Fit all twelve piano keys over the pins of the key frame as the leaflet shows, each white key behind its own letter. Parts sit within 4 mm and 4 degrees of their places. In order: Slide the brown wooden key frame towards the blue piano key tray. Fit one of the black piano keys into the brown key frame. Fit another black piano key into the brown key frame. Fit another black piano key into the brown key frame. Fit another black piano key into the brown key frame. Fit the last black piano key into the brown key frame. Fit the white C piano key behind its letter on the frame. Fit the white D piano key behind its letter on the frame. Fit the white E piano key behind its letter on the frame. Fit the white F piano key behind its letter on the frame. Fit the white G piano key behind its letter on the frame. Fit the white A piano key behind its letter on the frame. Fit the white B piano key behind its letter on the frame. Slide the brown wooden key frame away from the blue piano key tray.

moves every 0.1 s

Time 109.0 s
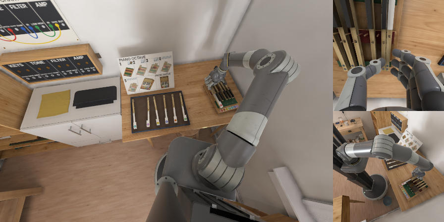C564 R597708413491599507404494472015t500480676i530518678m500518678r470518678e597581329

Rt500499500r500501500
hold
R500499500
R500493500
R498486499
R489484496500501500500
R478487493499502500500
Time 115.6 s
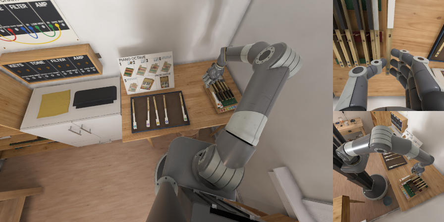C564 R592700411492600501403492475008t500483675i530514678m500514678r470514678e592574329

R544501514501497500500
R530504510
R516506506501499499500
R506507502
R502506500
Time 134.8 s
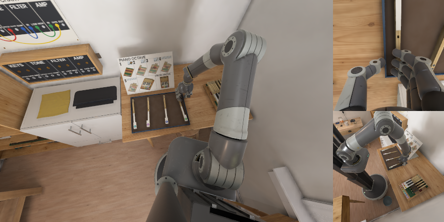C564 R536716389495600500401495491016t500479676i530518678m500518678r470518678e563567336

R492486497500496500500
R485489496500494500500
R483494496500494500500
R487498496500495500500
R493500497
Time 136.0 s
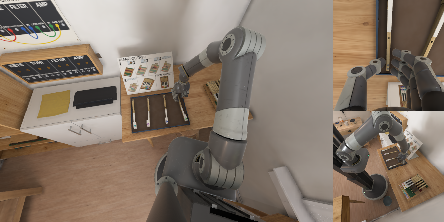C564 R529713387495600499402495480016t500479676i530518678m500518678r470518678e559565336

R499513500
R501515500
R501514500
R500509500500500500500
R500506499
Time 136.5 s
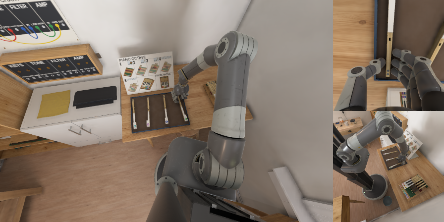C564 R529720387496600499402495479016t500479676i530518678m500518678r470518678e558570338

hold
hold
hold
Rt500505500i500495500m500495500r500495500
hold
Rt500505500i500495500m500495500r500495500
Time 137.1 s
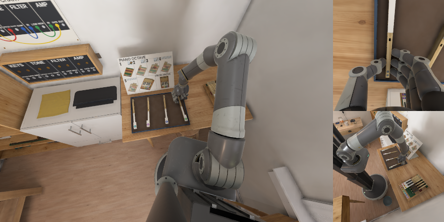C564 R529721387496600499402496479010t500482676i530515678m500515678r470515678e558570339

Rt500500499i500499500m500498500r500499500
Rt500505498i500498499m500498499r500498499
Rt500510496i500496498m500495498r500496498
Rt500513494i500494497m500494497r500494497
Rt500512495
Rt500512495i500494498m500493497r500494498
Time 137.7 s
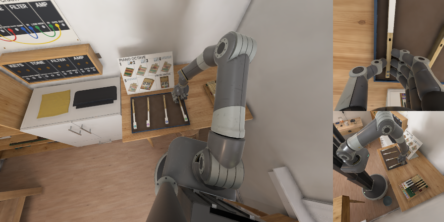C564 R529721387496600499402495479007t500484675i530514678m500514678r470514678e558570339

hold
hold
R500494500
R500485500
R503468501
R509455503
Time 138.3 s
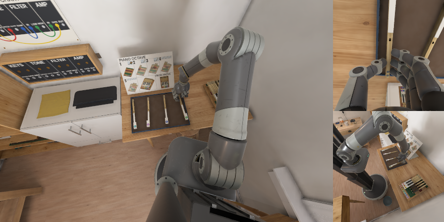C564 R530711388496600499402496479007t500484675i530515678m500514678r470514678e560565336

R524458508500499501500
R539470513
R553485519500499501500
R562496522
R566500523500498500500
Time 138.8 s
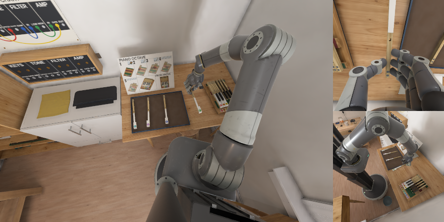C564 R556700396494600500403494477007t500484675i530515678m500514678r470514678e574560329

R566500523501498500500
R566500522501499501500
R566501522501499501500
R566501523502498500500
R565500523
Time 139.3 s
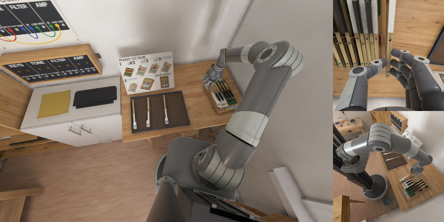C564 R592700409493600501404493474007t500484675i530515678m500514678r470514678e592572328

R561500521501499500500
R554501519501499500500
R539504513501499500500
R522506508
R509508504
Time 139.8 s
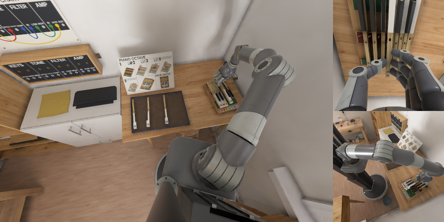C564 R614702416492600502404493472007t500484675i530514678m500514678r470514678e599586329

R502508501
hold
hold
hold
hold
hold
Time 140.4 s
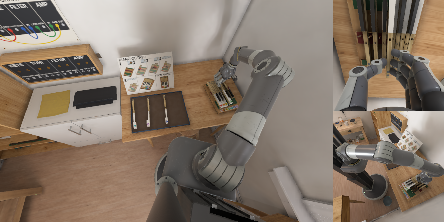C564 R614704416492600502404493472007t500484675i530514678m500514678r470514678e600588330

R500500500
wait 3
R500501500500499499500
R500503499
R500505499501500499500
R500507500
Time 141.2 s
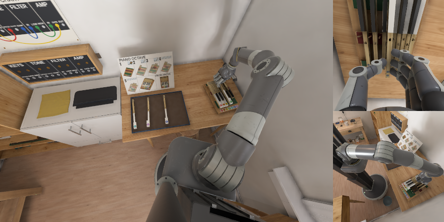C564 R614705416494600503404495472007t500484675i530514678m500514678r470514678e600588330

R500507500
R500507500501500501500
R500505499503500501500
R500503498503500501500
R500501499
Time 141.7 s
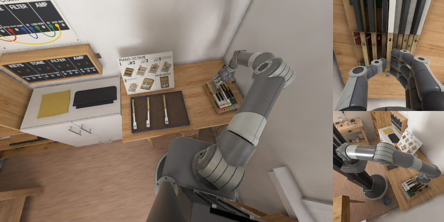C564 R614708416493600506404495472007t500484675i530515678m500514678r470514678e601588329

R500501500501500500500
hold
hold
hold
Rt500505498i500496499m500497499r500497499
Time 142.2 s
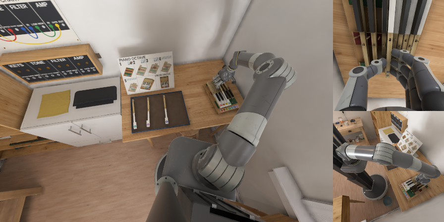C564 R614708416493599507404495472007t500484675i530515678m500514678r470514678e602588329

Rt500500501i500499500m500499500r500499500
Rt500498500i500502500m500502500r500502500
Rt500498500i500503500m500503500r500503500
hold
hold
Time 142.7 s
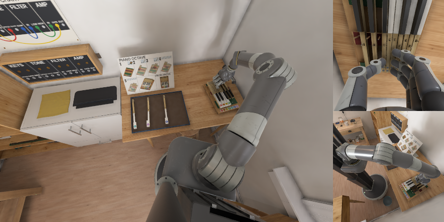C564 R614708416493599507404495472013t500481676i530517678m500517678r470517678e602588329

Rt500499500m500501500r500502500
Ri500501500m500501500
Rt500498500
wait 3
R500493500
R498487499
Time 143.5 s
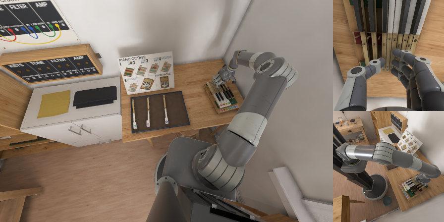C564 R614707416493599507404495472016t500479676i530518678m500518678r470518678e601587328

R491484497
R481486495
R465491493499501500500
R451497490
R442500487499501500500
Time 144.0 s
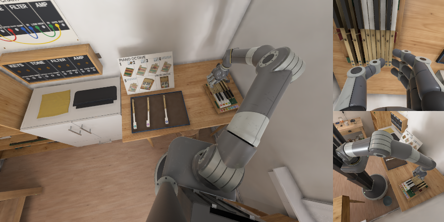C564 R596702412493600507404495473016t500479676i530518678m500518678r470518678e597577327

R438500485499501500500
R436499485499501500500
R436499485499501500500
R436500485499501500500
R436500485498501500500
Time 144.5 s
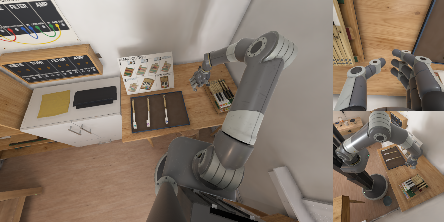C564 R561702404494600505403495475016t500479676i530518678m500518678r470518678e581565330

R436500486
R437500486499501500500
R437500485
R436499485499501500500
R436499485
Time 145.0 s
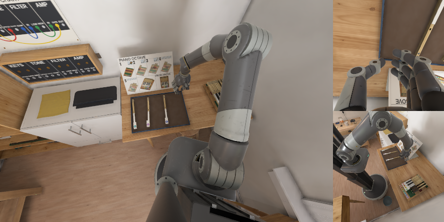C564 R526702396494600504403495477016t500479676i530518678m500518678r470518678e561561333

R436500485499501500500
R436500485
R436499486499501500500
R437500485
R437500485499501500500
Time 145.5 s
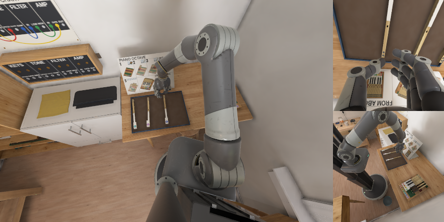C564 R491702388495600502402495479016t500479676i530518678m500518678r470518678e539561334

R437500485
R436500486499501501500
R436500485
R437500485499501500500
R437499485
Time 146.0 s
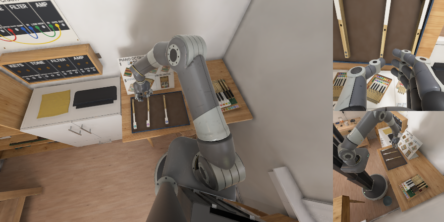C564 R455702381495600500402495481016t500479676i530518678m500518678r470518678e517567333

R437500486500501500500
R440505486500501500500
R446512487499501501500
R460519491
R475523495
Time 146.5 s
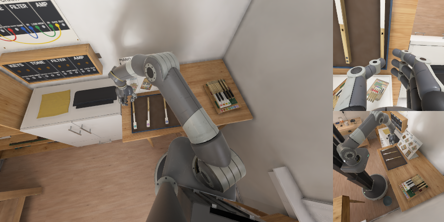C564 R428708375495600499402495483016t500479676i530518678m500518678r470518678e498580330

R489518498
R497510500
R500504500
hold
R501500500
